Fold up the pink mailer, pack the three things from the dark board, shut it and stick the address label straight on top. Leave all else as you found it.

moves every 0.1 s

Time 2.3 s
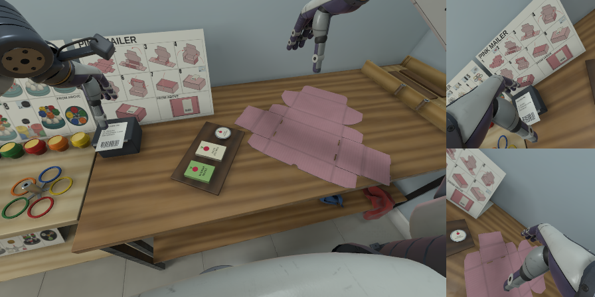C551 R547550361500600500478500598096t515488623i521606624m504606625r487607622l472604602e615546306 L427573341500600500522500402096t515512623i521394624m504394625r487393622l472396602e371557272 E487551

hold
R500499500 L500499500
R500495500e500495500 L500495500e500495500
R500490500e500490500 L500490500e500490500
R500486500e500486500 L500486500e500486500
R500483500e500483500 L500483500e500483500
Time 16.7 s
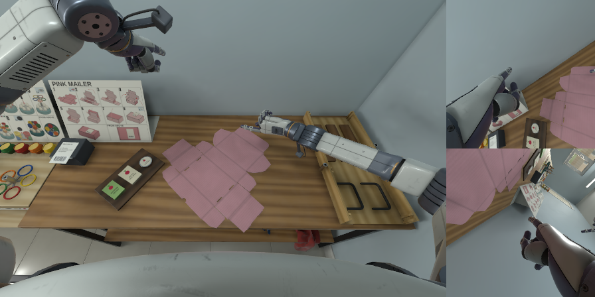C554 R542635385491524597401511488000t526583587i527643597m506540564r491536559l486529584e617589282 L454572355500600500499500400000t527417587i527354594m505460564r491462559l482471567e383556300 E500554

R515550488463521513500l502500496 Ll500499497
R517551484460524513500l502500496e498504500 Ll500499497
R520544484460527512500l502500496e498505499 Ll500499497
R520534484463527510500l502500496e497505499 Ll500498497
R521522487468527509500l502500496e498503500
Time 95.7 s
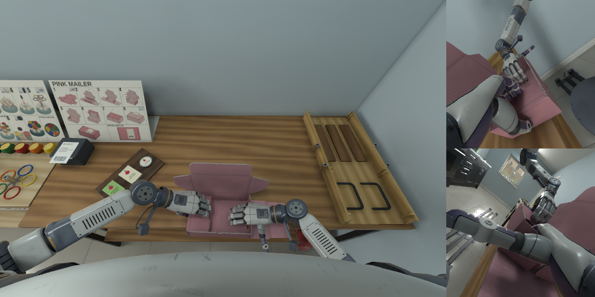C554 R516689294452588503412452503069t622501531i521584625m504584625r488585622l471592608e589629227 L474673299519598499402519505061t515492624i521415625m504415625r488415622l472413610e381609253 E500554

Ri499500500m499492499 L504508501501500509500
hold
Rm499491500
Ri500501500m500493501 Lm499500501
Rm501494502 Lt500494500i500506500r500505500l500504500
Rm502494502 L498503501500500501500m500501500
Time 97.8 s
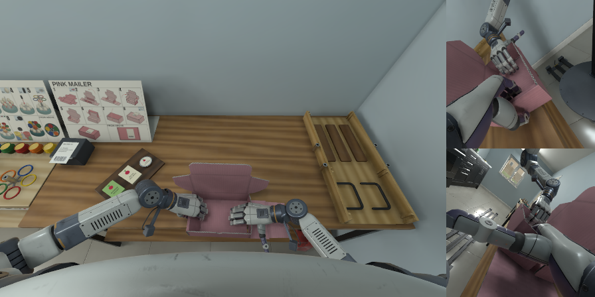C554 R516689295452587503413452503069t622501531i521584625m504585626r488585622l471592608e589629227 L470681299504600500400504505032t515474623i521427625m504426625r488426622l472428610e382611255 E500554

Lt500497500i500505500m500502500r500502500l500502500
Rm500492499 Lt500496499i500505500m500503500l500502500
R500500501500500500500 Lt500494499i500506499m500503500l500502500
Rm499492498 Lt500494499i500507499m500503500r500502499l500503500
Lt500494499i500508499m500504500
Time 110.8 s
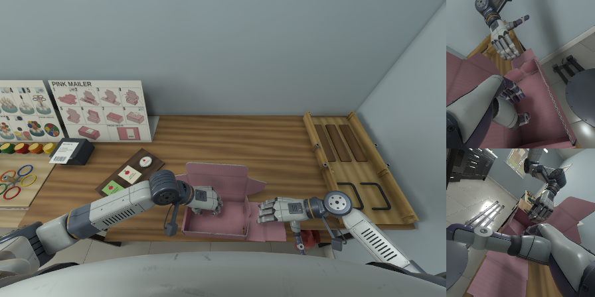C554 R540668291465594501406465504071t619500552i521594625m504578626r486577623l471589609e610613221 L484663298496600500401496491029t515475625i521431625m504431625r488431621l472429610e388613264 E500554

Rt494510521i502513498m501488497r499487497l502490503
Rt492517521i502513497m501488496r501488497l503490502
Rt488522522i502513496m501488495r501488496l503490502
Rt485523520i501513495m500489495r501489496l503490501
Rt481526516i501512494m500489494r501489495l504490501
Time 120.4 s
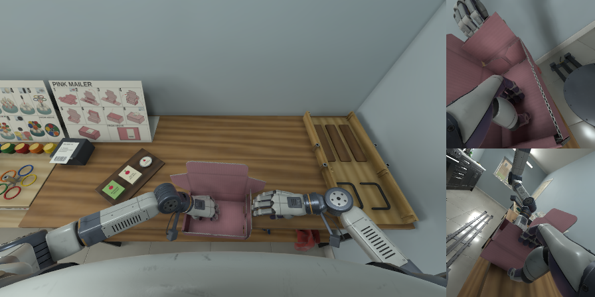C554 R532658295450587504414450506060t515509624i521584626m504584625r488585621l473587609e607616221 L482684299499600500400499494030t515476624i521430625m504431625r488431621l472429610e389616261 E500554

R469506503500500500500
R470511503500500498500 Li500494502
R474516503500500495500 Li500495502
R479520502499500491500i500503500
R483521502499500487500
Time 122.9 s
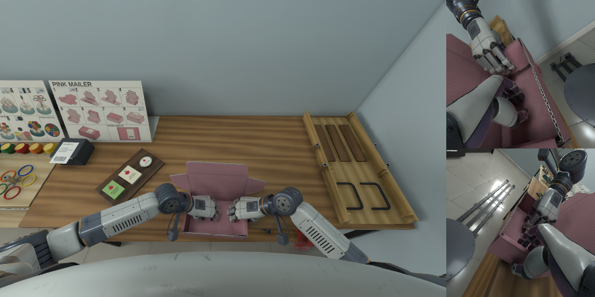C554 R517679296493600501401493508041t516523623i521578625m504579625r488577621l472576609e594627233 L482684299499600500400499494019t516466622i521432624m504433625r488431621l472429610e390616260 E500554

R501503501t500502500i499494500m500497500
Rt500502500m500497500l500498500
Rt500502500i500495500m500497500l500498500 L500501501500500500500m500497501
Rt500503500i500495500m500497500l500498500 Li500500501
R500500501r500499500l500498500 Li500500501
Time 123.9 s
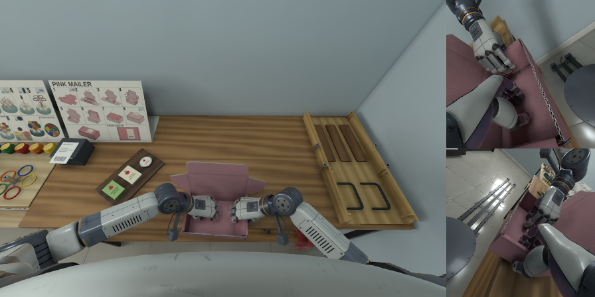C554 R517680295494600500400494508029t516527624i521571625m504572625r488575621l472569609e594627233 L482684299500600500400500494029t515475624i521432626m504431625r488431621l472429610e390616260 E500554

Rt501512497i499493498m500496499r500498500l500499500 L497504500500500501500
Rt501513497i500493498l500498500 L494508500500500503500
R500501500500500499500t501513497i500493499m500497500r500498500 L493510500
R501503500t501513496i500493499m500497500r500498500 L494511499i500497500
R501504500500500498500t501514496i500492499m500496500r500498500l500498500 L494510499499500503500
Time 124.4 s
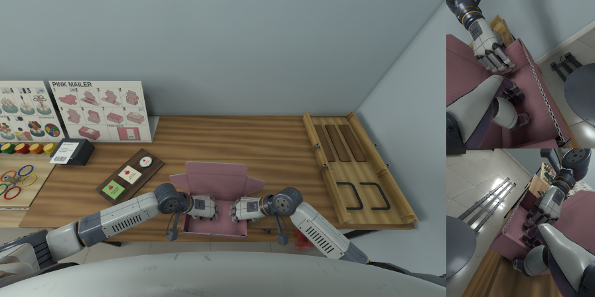C554 R517680296495600501400495508022t515531623i521568625m504569625r488572621l472567609e594627234 L482684299499600500400499494029t515475624i521432625m504431625r488431621l472429610e389616261 E500554

R502505500t502515495i500490498r500498500
R503507500499500498500t502515495i500489497m500495499r500498500
R504508500499500497500t502517494i499488497r500498500 Li499498502
R505509500m500494498r500498500
R506511500499500496500t502518494i499487497r500497500 Lt501501501
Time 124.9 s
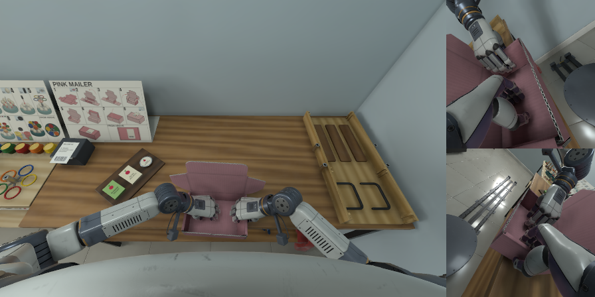C554 R518680296497600501400497508021t515533623i521568625m504568624r488569621l472566609e595627234 L482684299499600500400499494029t515475624i520431625m504431625r488431621l472429610e390616261 E500554

R507511500 L495511500i500498501
R507511500t502520493i500486496r500497499 Lm500501500
Li501498501
Rt502521492i500485496m500493499r500496499 Lt500500499
Rt503522491i500484496r500497499
Lt499499500
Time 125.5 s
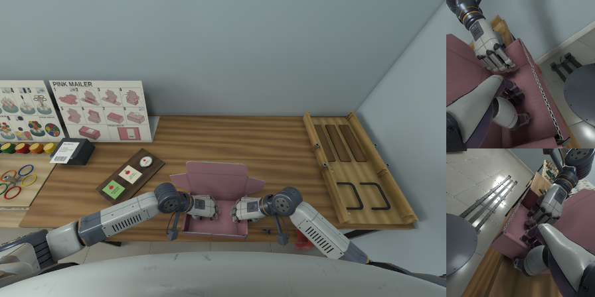C554 R519680296498600501400497508019t516534622i521568625m504569624r488568621l472566609e595627234 L482684299499600500400499493029t515475624i521431626m504432625r488431621l472429610e390616261 E500554

Rt503523490 Lt499500500m500499500
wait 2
R505508500499500503500
R505505501499500509500
R504502501500500512500
R502499502500500511500t502522491i499483495m501492497l501498500
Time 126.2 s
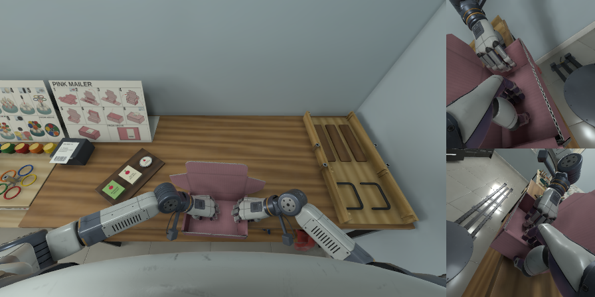C554 R519680296485599501401485507018t516535622i522568625m504569625r487569621l472566609e597625232 L482684299499600500400499493029t515475624i521432625m504431625r488431621l472429610e390616261 E500554

R501498502500500507500 Li500497500
hold
Rt502522491i499484495m500493498r500498500l500497499
hold
Rt502522491r500499500
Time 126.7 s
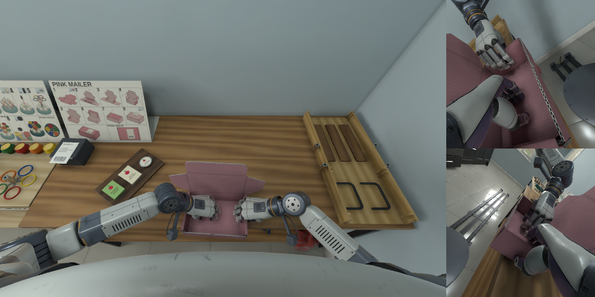C554 R519680296480598501402480507010t516537622i521562624m504563623r488565621l472564609e598624231 L481684299499600500400499493029t515475624i521431625m504431625r488431621l472429610e389616261 E500554

Rt502522491m500495499r500498500 Li500497502
Rt502522490i499488496 Lt500500501
Ri499488496
Rt502522490m500496499r500498500l500498500
Ri500489496
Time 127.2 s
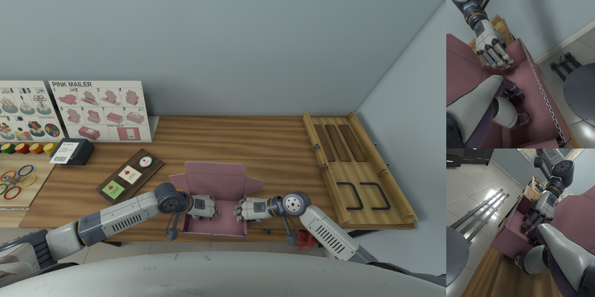C554 R519680296480598501402480507005t516539622i520559624m504561623r488563621l472563609e598624231 L481684299499600500400499493028t515475625i521432625m504431625r488431621l472429610e389616261 E500554

Rt503522490i500489496r500498500 L495510499t500505500i501490501m500494501r500495500l500495500
Rt503523490i500489496r500498500l500498500 L495504499t501506500i501489501m500493501
R497498503m500497499 L496498501t501507499i501488501m500493501
R498498514r500498500 L499497511t500502500i500490501m500495501
R500499526500499500500i499488496m500496499l500497499 L500499524501499501500i500494500m500498500
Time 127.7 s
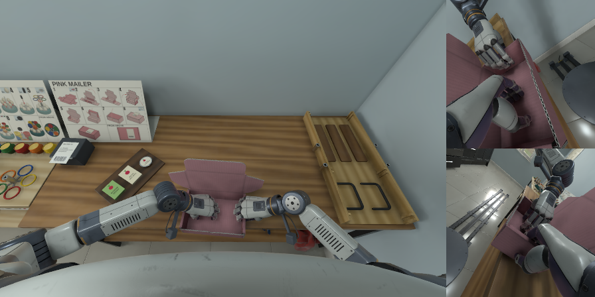C554 R519680298480598501402479507004t516541622i521560625m504561624r488561621l472562609e598625233 L481683300497600499400497494044t516481624i522421626m504424626r488426621l472424610e390615262 E500554

R501500532t502521490i499485495m500494498r500497499 L500500530500498501500i500498500m500501499
R500501533500499500500l500497500 L501500530500498500500t500499500i500503500m500502499
R500500532500498500500i499484494l500498500 L501500530500498500500i500506500
R500500531 L500500530m500501500
R501500532500499500500 L500500530500498500500i500504499
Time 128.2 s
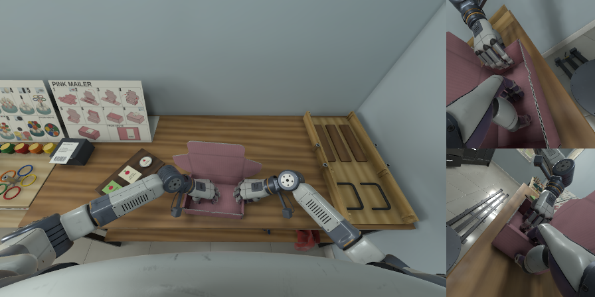C554 R519680315479598500402479504004t517541622i521560625m504560624r487560621l472561609e593627248 L481683316496600499401496491040t515480625i521425626m504426625r488426621l472424610e395616270 E500554

R501500532500498500500 L500500530
R500500532 L500500529500498500500
R500500530501499500500 L500500527
R500500518 L500500517501499500500
Rt500522490l501498500
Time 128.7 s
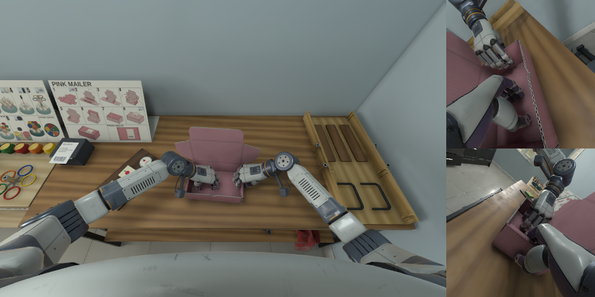C554 R519680330479598500402479501004t517541622i521560625m504560624r487560621l472560609e588626260 L481683330496600499401496488039t515480625i521427625m504426625r488426621l472424610e400615277 E500554

R500500499500500500500
hold
hold
hold
R500500499
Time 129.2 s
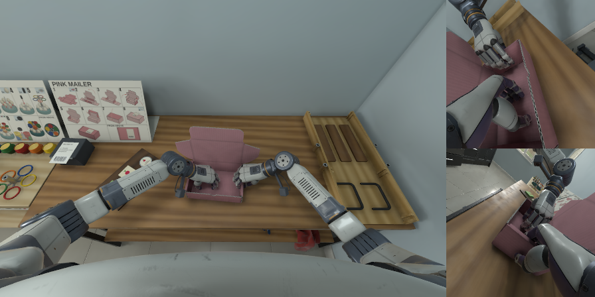C554 R519680330479598500402479501004t517541622i521560625m504560624r487560621l472560609e588626261 L481683330496600500401496487039t515480625i521427625m504426625r488426621l472424610e400615277 E500554

hold
hold
hold
R500500500
hold
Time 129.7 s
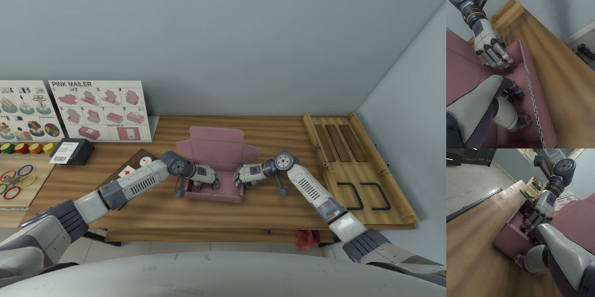C554 R519680329479598500402479501004t517541622i521560625m504560624r487560621l472560609e588626260 L481683330496600500401496487039t515480625i521427625m504426625r488426621l472424610e400615277 E500554

Rt500511495i499492497m500497499r500499500l500499500 L500502502
Rt501500500i500499500m500499500r500499500l500499500 L499505506
Rt500498500i500502500m500502500r500502500l500502500 L498508510
Rt500497500i500504500m500504500r500504500 L496510511
Rt499489501i500508500m500509500r500509500l500508500 L495510509i499498501
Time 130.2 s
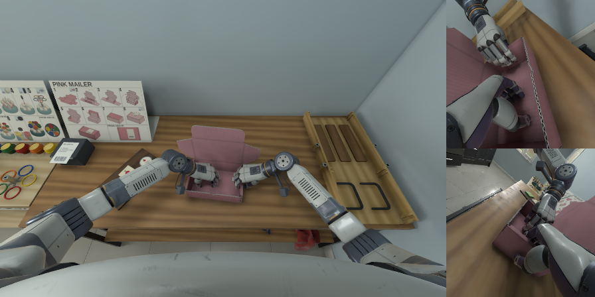C554 R519680330479598500402479501011t517538623i521564625m504563624r487562621l472562609e588627261 L481684334498600500401498488037t515480625i522428624m504427625r488426621l472424610e402616279 E500554

Rt499487501i500508499m500509500r500507501l500508500 L495510506
Rt499490501i500504500m500504501r500505501l500508500 Li498497501
Rt499495501l500505500 Lt499500500i498496501
R499492502500502497500i500499501
R497475502499505490500i500499500e504497503 Li498495501m500498501
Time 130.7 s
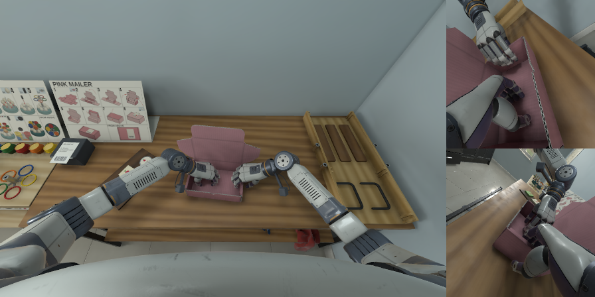C554 R519677330483599501402483504029t515525624i521569626m504569625r487569622l472571609e588626261 L481684335498600500401498488037t515480625i521429625m504427625r488426621l472424610e402616280 E500554

R495466503499506487500
R493468503499505490500 Li498494502
R492475503500504498500 Lm500498502
R491484504501502509500
R491491504501500516500 Li499494501
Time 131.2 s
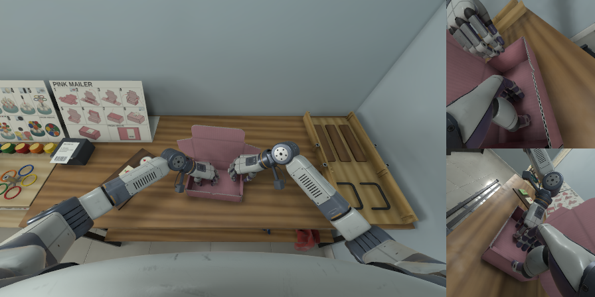C554 R515663331485599502402485510029t515525624i521569625m504569625r487569622l472571609e590625263 L481684335499600500401499488037t515480625i521428626m504427626r488426621l472424610e402616280 E500554

R491494505501500518500 L497511501i499493501
R492495505501500518500
R494498504501500518500 Li499492501
R497500503502500518500
R500502502502500518500 Li499492501
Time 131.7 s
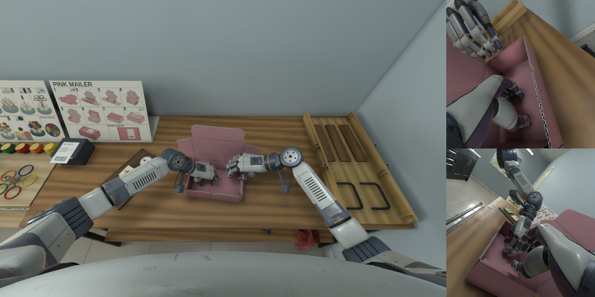C554 R511660332454588505412453509029t515525624i521569625m504569625r487569622l472571609e587628258 L481684335499600500401499488037t515480625i521428625m504427626r488426621l472424610e402616280 E500554

R502503502501500518500 Li499491501m499498501
R503504502501500518500
R503505502501500517500 Lm499497501
R503506502502500517500 Li499490501
R503509502501500516500
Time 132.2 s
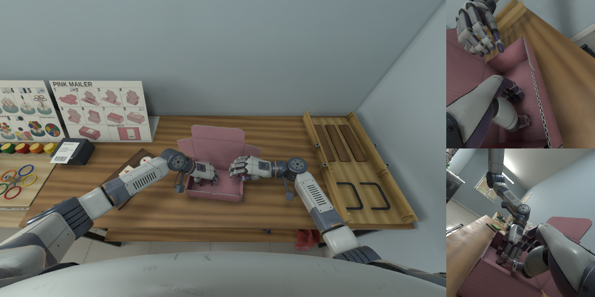C554 R512661332428568508432427507029t515525624i521569625m504569625r487569622l472571609e581631253 L481684335499600500401499488038t515480625i521427625m504426625r488426621l472424610e402616280 E500554

R502511502501500512500
R501513502500500507500
R500514502t500499500
R499514501 Li500490501
Rt499490501 Li500490500m500498500
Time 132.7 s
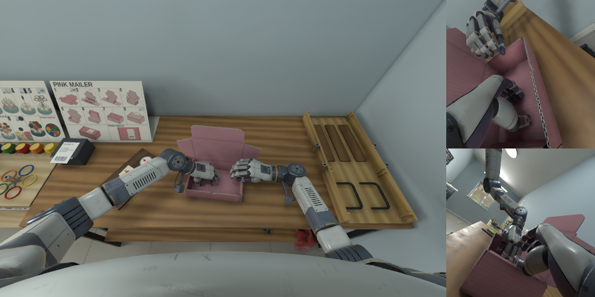C554 R512665333421561509439421506018t515535622i521569625m504569625r487569622l472571609e576633255 L480684336499600500401499488038t515480625i520427625m504426625r488426621l472424610e402616280 E500554

R498510501t499486502
Rt499483503
Rt499481503 Li500490501m500499501
Rt499479503 Lt500501500
Rt499477503
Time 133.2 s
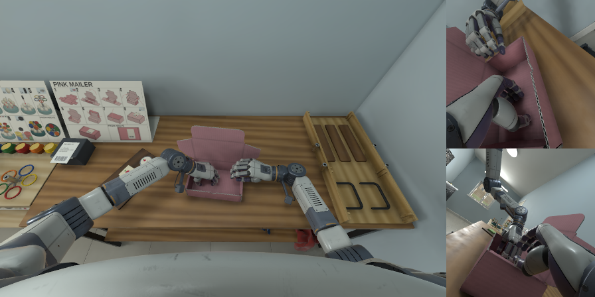C554 R512665333422562509438421506019t516535623i521569625m504569625r487569622l472571609e577633255 L481684336498600500401498488039t515480624i521426625m504425625r488426621l472424610e402616280 E500554

R498501501499500498500t499475503 L498498501t500515500i500476500m500486501r500487500l500488500
R498486502498501492500t499474502 L498476501t500522499i500469498m500483501r500485501l500485499
R502477501497503489500t499476501 L499455502t500515499m500484500r500486500
R509475499496506489500t499491500 L498447501t500505499i500502500m500495499l500495498
R514479496495510490500t500510500 L495454498500498500500t500499500i500511502m500501499l500498499
